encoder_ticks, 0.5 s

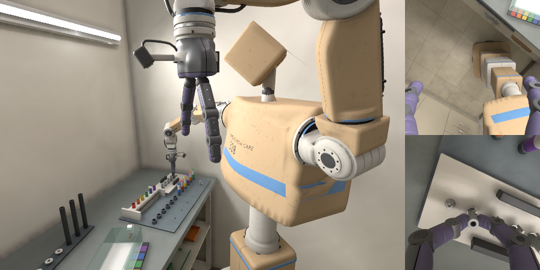R joints 57 81 -98 52 -54 20 -5, 188 -704 54, -1 2 -100, 30 95 1, 5, tips 0 -11 144, 0 11 146. L joints 167 5 -147 82 -85 79 -143, 327 245 554, 0 0 -100, 0 -100 0, 126, tips 0 75 146, 0 -74 147. Torso joints 648. Base. Camera 430 564 646, -32 -91 -25, -94 33 -1
2696,2975,931,2642,1436,2280,1990,5,0,-11,144,0,11,146,3945,2107,376,2986,1085,2942,421,126,0,75,146,0,-74,147,648,0,0,2048

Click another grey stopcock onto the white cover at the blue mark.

2675,2959,926,2630,1461,2285,1998,0,0,21,123,0,-35,109,3944,2098,371,2980,1087,2948,419,126,0,75,146,0,-74,147,647,0,0,2048
